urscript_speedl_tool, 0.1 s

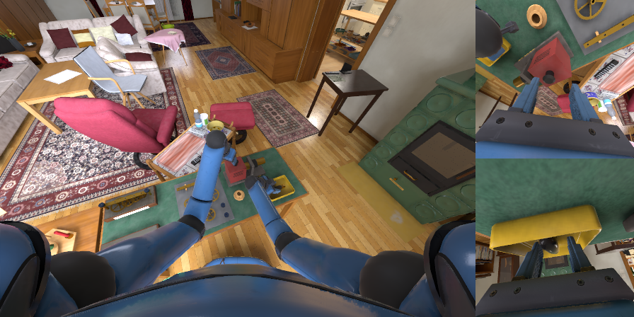R 221 839 431, 68 69 25, -35 0 94, 46. L -46 625 470, 14 94 31, -92 0 40, 56. Base. Camera 868, 0 79 61, 100 0 0

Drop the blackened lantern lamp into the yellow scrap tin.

speedl(in_tool([0.000, 0.000, 0.000, 0.00, 0.00, 0.00]), a=5) # right
rq_move(131) # right
speedl(in_tool([0.000, 0.000, 0.000, 0.00, 0.00, 0.00]), a=5) # left
rq_move(104) # left
set_base([0.000, 0.000, 0.00])
